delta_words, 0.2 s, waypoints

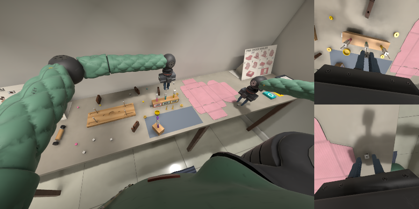R 696 659 584, 0 100 0, 41 0 -91, 31. L 68 522 616, 0 100 0, 96 0 29, 13. Base. Head -17 49. Camera 696, 0 76 65, 100 0 0

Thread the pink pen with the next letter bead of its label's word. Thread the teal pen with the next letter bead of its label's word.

R right 0 L right 1 down 5 near 1 close 5 B500500500 E500500
